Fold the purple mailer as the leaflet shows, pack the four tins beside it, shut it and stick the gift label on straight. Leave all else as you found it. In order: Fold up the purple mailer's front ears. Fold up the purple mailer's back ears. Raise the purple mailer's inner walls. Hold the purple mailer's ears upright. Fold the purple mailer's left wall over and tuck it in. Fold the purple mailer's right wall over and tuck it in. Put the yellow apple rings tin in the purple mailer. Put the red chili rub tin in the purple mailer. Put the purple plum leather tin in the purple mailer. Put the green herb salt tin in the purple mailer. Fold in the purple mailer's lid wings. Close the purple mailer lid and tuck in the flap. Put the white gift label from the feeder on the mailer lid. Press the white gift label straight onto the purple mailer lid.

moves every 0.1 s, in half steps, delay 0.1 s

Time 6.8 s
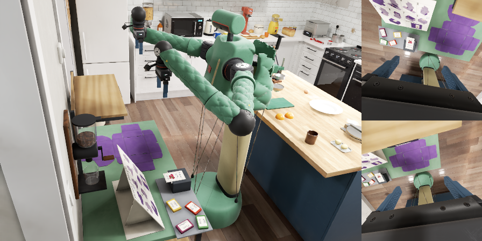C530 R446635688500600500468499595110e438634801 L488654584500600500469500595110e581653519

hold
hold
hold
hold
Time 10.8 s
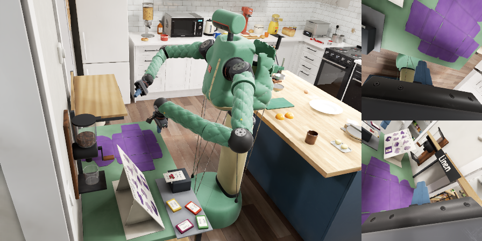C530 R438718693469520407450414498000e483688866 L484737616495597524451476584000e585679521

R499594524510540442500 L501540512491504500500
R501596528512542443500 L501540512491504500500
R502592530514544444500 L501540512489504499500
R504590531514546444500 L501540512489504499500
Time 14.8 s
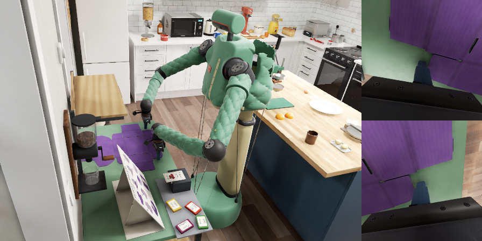C530 R453796719496599513469486594000e478725834 L484796624505599487469514594000e560707538

hold
hold
R506502494 L499500506
R507500488 L497498510500502500500
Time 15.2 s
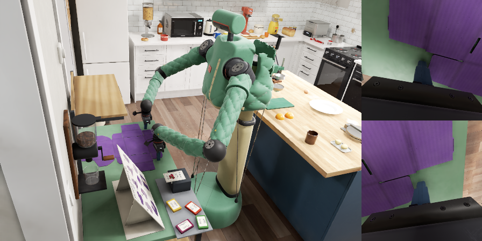C530 R453796719496599513469486594000e477725834 L485797624504599487469514594000e560707538

R508500481 L497498514
R507498483500502500500 L497494514
R507490488 L499488511
R505480491 L501478507
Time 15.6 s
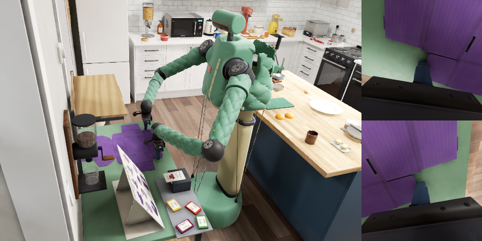C530 R454796716496599514470485594000e477726832 L484796626505599487470514594000e558708539

R505468491 L501468507
R506462489 L500462513
R508462486 L498462517e480488503
R507470483 L497470519
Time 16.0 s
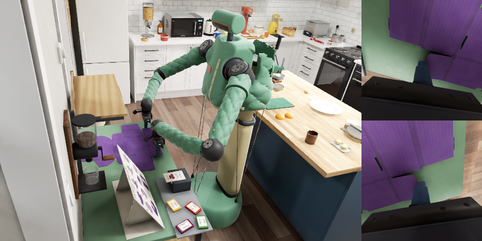C530 R454791715496599514470485594000e476725831 L483790627505599486469514594000e558707539

R504490493 L500490509
R500512504 L505514496
R497524514496500498500 L506526485504500502500
R496524520492500498500 L509526480507500504500
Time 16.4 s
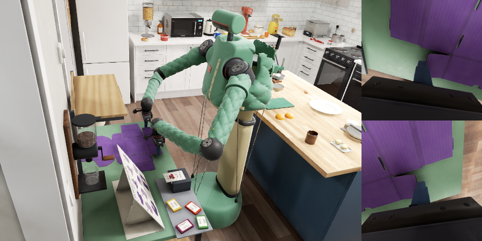C530 R454790714496599514470485594000e475725831 L483790627505599486469514594000e557705539

R497524519486500497500 L507524483513500505500
R501524512484500496500 L506522492515500506500
R504516497485500494500 L503516504515500506500
R506504489487500495500 L498504512513500505500
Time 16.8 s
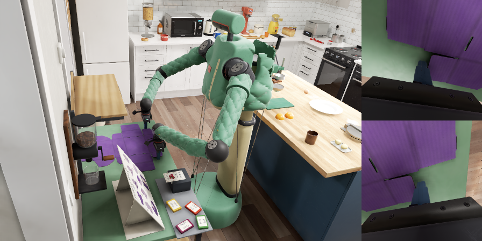C530 R453796717499600505469495595000e479725836 L484795625501600495469505595000e563706537

R503486486e495496497 L495488513508500502500
R504472488 L498472512
R506458480 L496458520
R512450468 L491450534
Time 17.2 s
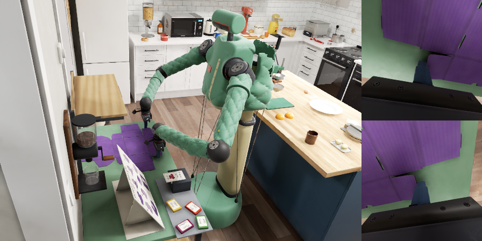C530 R454793715500600501469499595000e479724837 L483792627500600500469500595000e565706536

R518450453 L487450550e453498516
R522460441497500501500 L484460560
R525478427490500497500 L480478571508502502500
R525498427485500494500 L478496572516502504500
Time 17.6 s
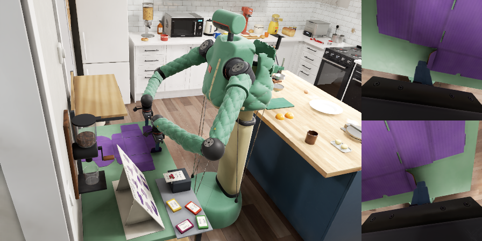C530 R457783705500600500469500595000e475725831 L481783637500600500469500595000e558705538

R525510432480500494500e502528462 L479510570520500506500
R524522438480500496500e507528470 L483522566520500509500
R519534451482500495500 L490534553517500507500
R514540465487500495500 L492538536513500505500
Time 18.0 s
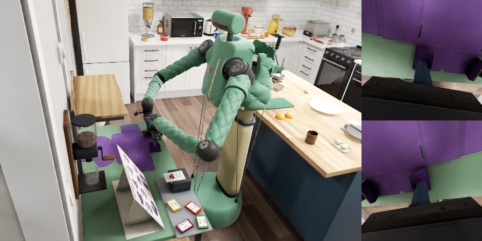C530 R461787691504599487469513594000e476731824 L476787650496599513470486594000e553711543

R510538476490500497500 L493538526510500503500
R507530488492500498500 L496530516507500504500
R503516495 L499516506
L501506503502500501500
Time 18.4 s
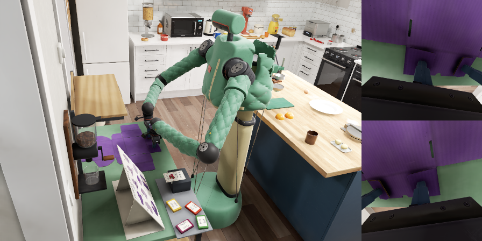C530 R463794687507598481470520593000e479736822 L474794655494598519470480593000e554717547

hold
hold
hold
R501484507504500502500 L504482493498500499500e491486495
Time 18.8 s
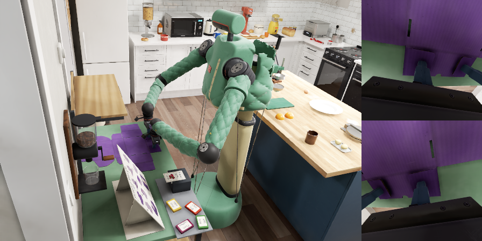C530 R463794687507598481470521593000e479736822 L474794655494598520470479593000e554718547

R496462516505500503500 L507462483494500499500
R491432529512500504500 L511430470488500496500
R483414541515500506500 L513414459485500494500
R458422541517500507500 L489422444482500495500
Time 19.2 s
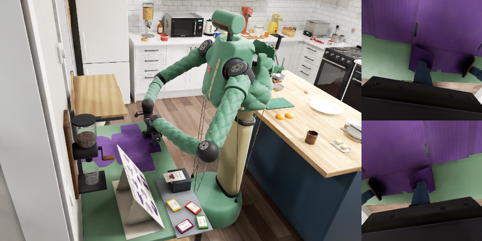C530 R462785691505599486469515594000e477733823 L476785651495599514470485594000e554713544

R430446538518500505500 L464448431482500495500e475452487
R407476530516500504500 L442476422485500494500
R392494524514500503500e464468479 L428494419487500495500
R388508520513500505500e465474472 L421508419487500495500
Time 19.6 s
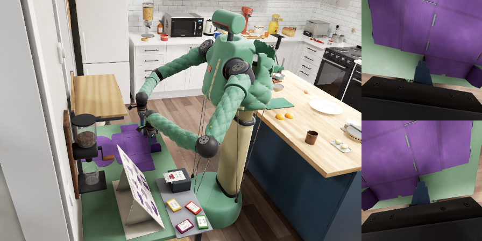C530 R446777698501600497469503595000e470725824 L467776636499600503469497595000e551703540

R390514516513500505500e468480467 L419514423487500495500
R396522513512500504500e471488460 L420520428488500496500
R395526510511500506500 L421526431488500498500
R396534508511500506500 L420534433488500498500
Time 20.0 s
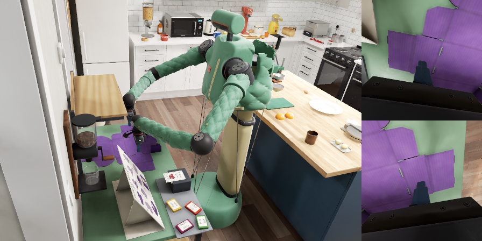C530 R423781701499600506469494595000e464720818 L450780620503600495469505595000e545700542

R399540507511500506500 L422540438488500498500
R418546504509500505500 L436546450491500500500e453512536
R444548504505500503500 L455548465493500501500
R472544501 L478544482
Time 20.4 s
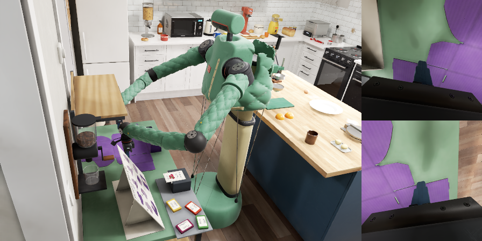C530 R404790702497599513469487594000e460720810 L435790608505599488469513594000e537701548

R493536501501500503500 L493536496
R503520499 L502520501
hold
L502498501500500500500
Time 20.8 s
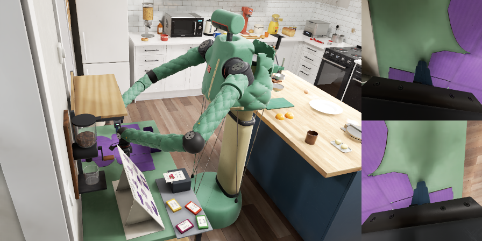C530 R401796702496599514469486594000e460722807 L433796607504599487470514594000e535704550

hold
hold
R500500491 L498498504
R500500482500498500500 L495498509500498500500
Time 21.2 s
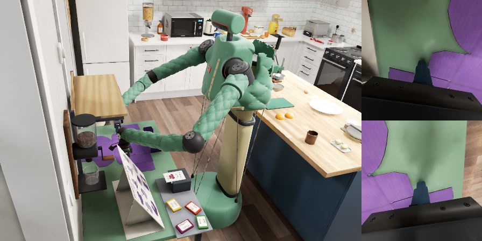C530 R401796702496599514469486594000e460722806 L433796607504599487470514594000e535704551

R500500475 L494500511
R500500475497498501500 L494498511500498500500
R500492482 L496490507
R502482492e490492485 L499480506
